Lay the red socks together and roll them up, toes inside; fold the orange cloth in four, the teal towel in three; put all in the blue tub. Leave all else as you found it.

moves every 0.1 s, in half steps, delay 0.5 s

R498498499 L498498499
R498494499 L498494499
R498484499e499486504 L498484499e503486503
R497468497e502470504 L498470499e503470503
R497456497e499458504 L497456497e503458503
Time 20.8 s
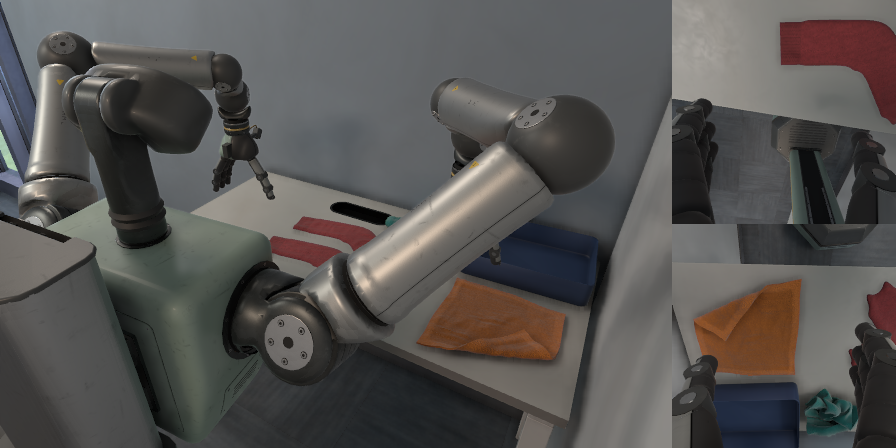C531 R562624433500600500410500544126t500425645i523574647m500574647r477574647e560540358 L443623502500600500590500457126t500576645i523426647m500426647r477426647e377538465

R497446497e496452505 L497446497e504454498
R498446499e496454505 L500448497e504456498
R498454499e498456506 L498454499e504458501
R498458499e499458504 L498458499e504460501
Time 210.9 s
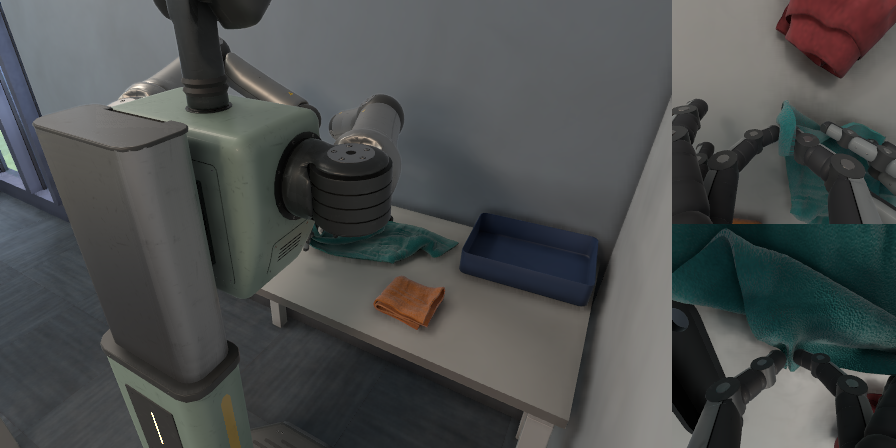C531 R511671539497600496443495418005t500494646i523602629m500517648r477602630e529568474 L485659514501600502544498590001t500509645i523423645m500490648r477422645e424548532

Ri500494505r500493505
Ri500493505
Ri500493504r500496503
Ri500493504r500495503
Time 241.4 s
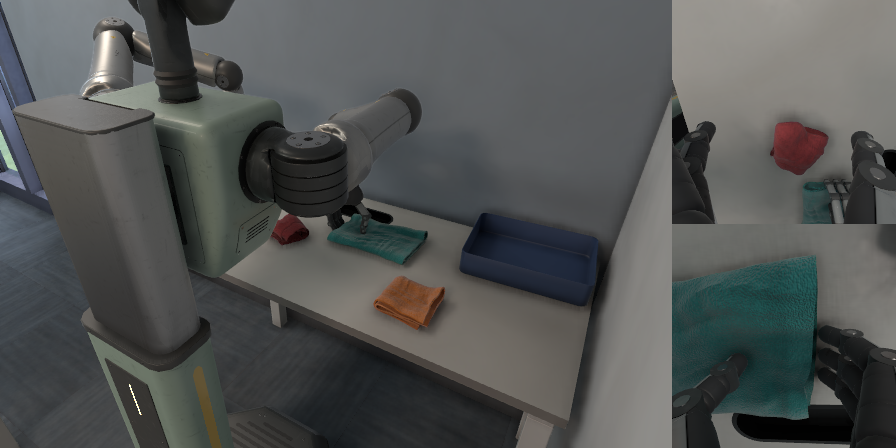C531 R509675538506600497414507550066t500456645i523540647m500540647r477540647e534569480 L433641544500600500557500582126t500576645i523397629m500426647r477400632e365541541

R505502494t500505500i500495500m500495500r500495500
R505502494t500505500i500495500m500495500r500495500
R505502494t500505500i500495500m500495500r500495500
R505502494i500495500m500495500r500495500
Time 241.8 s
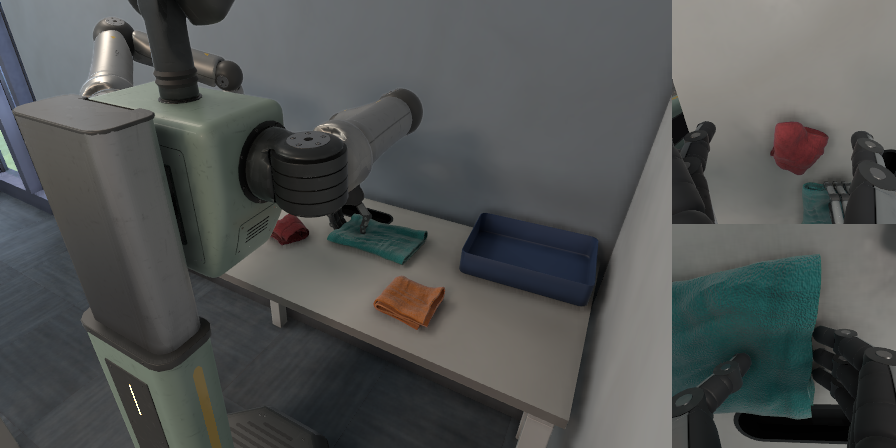C531 R510675537506600497414506550057t500459645i523534647m500534647r477534647e535569479 L433641544500600500557500582126t500576645i523397629m500426647r477400632e365541541

R505502494t500505501i500495500m500495500r500495500
R505502494503500503500i500495500m500495500r500495500
R505502494t500504501i500495500m500495500r500495500
R504504495t500505500i500495500m500495500r500495500
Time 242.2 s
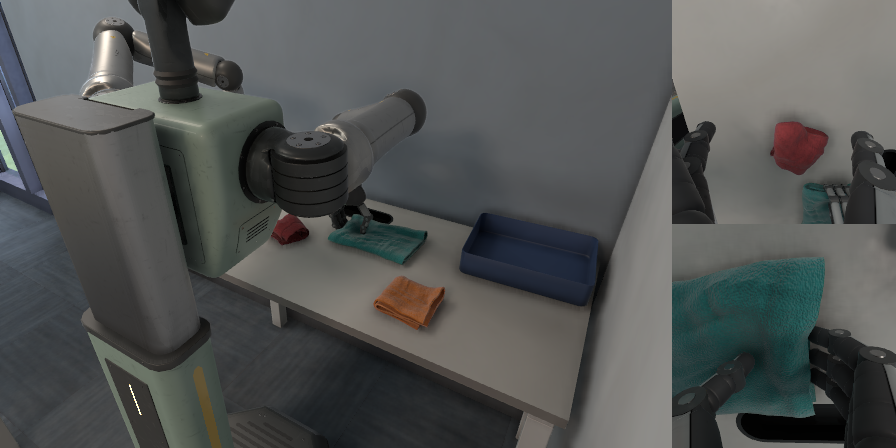C531 R511675537505600497414505550047t500464644i523528647m500528647r477528647e536569479 L433641544500600500557500582126t500576645i523397629m500426647r477400632e365541541

R504504495t500505500i500495500m500495500r500495500
R504504495t500505500i500494500m500495500r500495500
R504504495t500505500i500494500m500495500r500494500
Rt500505500i500494500m500495500r500494500
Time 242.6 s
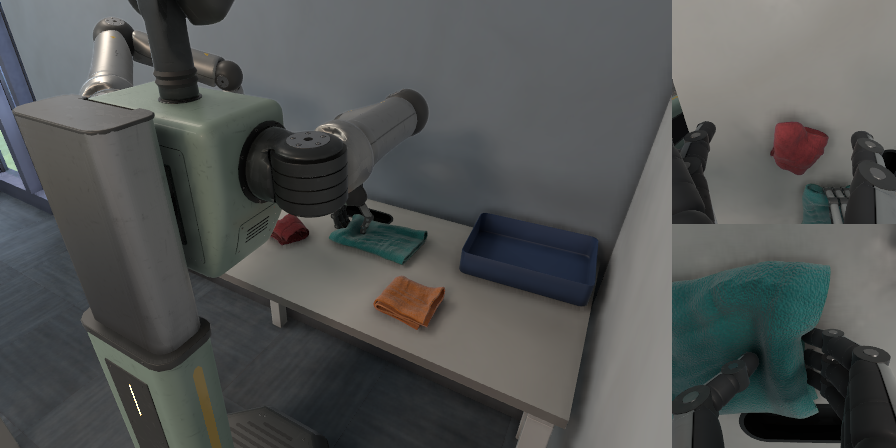C531 R512675536504600498414505550037t500468645i523523647m500523647r477523647e538569478 L433641544500600500557500582126t500576645i523397629m500426647r477400632e365541541

R501504496t500505500i500494500m500494500r500494500
R501506496502498504500t500501500i500494500m500494500r500494500
R503506497i500494500m500494500r500494500
R503506497500500503500i500493499m500494499r500494499
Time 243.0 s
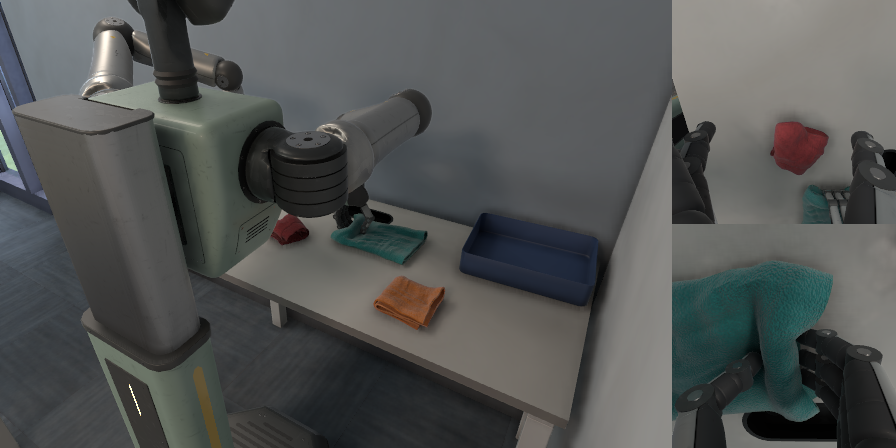C531 R513675536504600498414505551029t500471645i523518647m500518647r477518647e539569477 L433641544500600500557500582126t500576645i523397629m500426647r477400632e365541541

Ri500493499m500493499r500493499
R501506496i500493499m500493499r500493499
Rt500500501i500494500
Rt500501500i500494500m500494500r500494500
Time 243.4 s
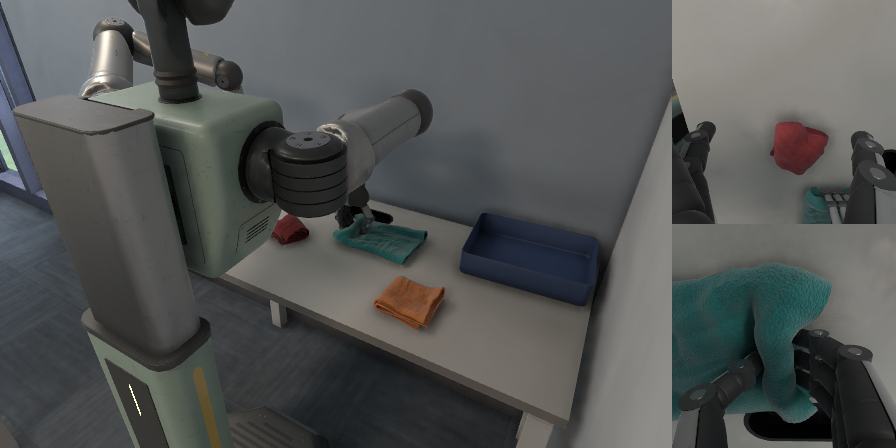C531 R513675535503600499413504550022t500472645i523511647m500512647r477511647e540569477 L433641544500600500557500582126t500576645i523397629m500426647r477400632e365541541

Rt500501500m500494500r500495500
Ri500496499m500493499
Rt500508498i500495497m500494497r500496497
Rt500517495i500491495m500491495r500492495
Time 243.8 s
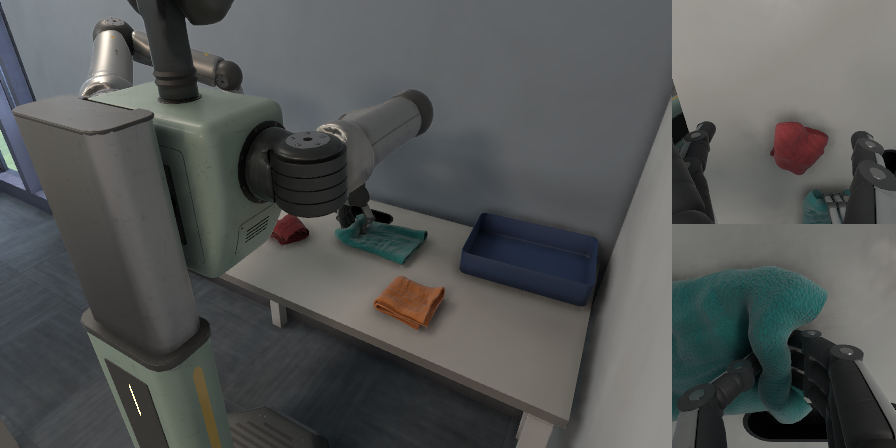C531 R513675535503600498414504550018t500472645i523506647m500508647r477506647e539569477 L433641544500600500557500582126t500576645i523397629m500426647r477400632e365541541

Rt500523492i500488494m500489493r500490494
hold
Ri500492496m500490495
hold
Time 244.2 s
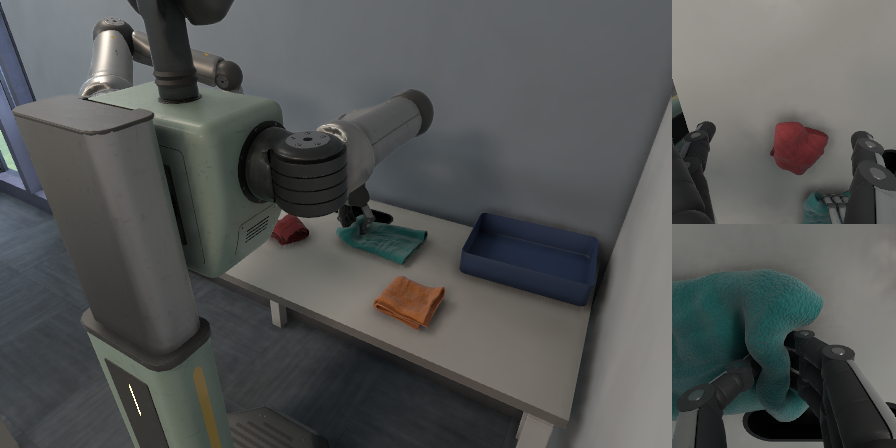C531 R513675535503600498413504550014t500472645i523501647m500504648r477502647e539569477 L433641544500600500557500582126t500576645i523397629m500426647r477400632e365541541

hold
R508482494e505482494
R516456490
R524426486
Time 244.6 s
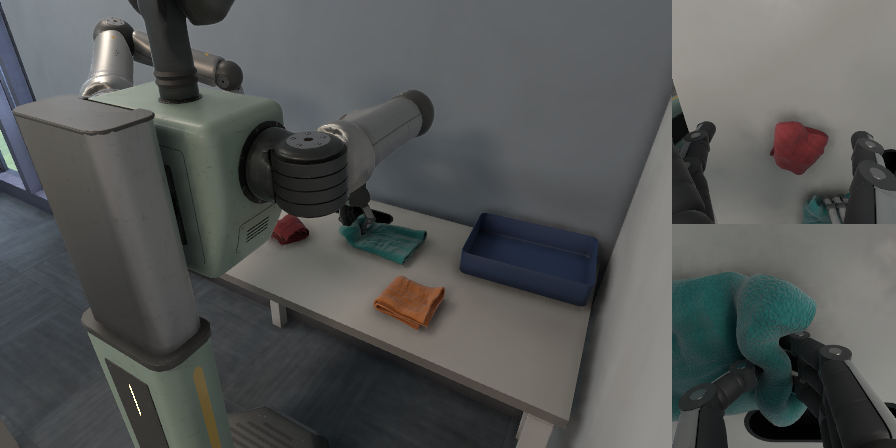C531 R514675535503600498414504550010t500476643i523497645m500503646r477498644e540569477 L433641544500600500557500582126t500576645i523397629m500426647r477400632e365541541

R530406483t500518494
R534396484e524430471
R535398482500500500500e514418470
R545402480501500498500
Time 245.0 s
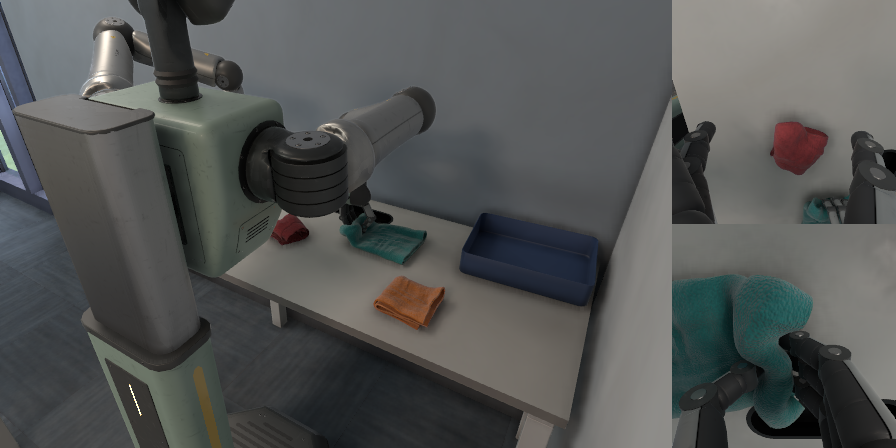C531 R515671535503600498414503550009t500477643i523497645m500503646r477498644e541565475 L433641545500600500557500582126t500576645i523397629m500426647r477400632e365540541

R552408478504500498500r500493497e523436457
R564420472507500498500e523434449
R574428470507500498500e527444442
R578432468508500496500t500518493m500488495
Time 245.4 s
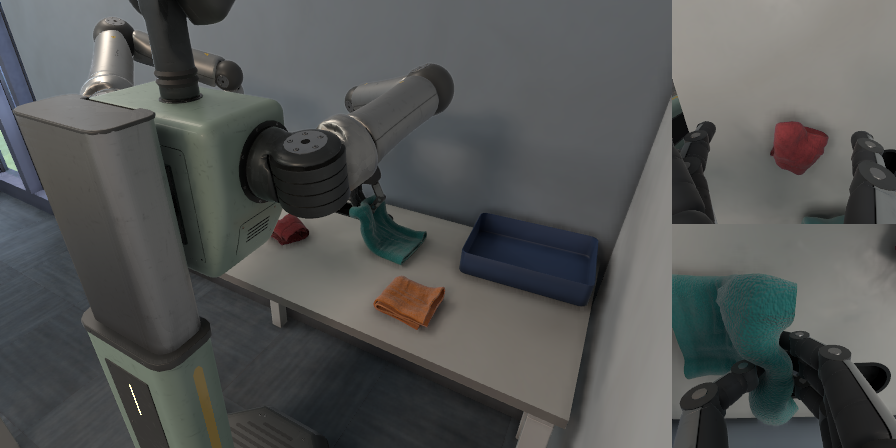C531 R523648531503600499413503550009t500477644i523497645m500504646r477498644e547550469 L433641544500600500557500582126t500576645i523397629m500426647r477400632e365541541

R577434470508500496500
R579434469509500495500
R581432468509500495500
R579434469509500495500
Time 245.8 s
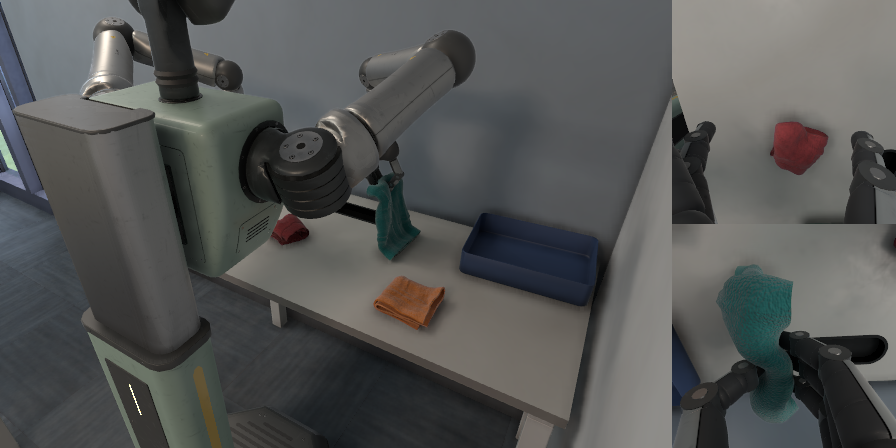C531 R536632527504600503414502550009t500477644i523497645m500504646r477498645e554536456 L433641544500600500557500582126t500576645i523397629m500426647r477400632e365541541

R579434469509500495500e514476445
R581438468509500495500e510478446
R585446466507500495500e511486452
R590466463505500494500e512496460
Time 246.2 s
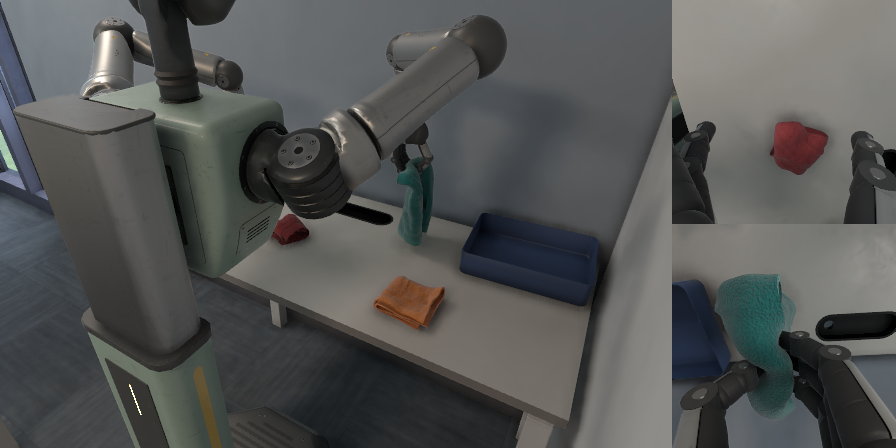C531 R555616521508599511413501550009t500477644i523497645m500504646r477498645e561530442 L433641544500600500557500582126t500576645i523397629m500426647r477400632e365541541

R594484461502498494500
R597498461501498493500
R596504462501498493500 Lr500496496
R595506459499500492500i500493497
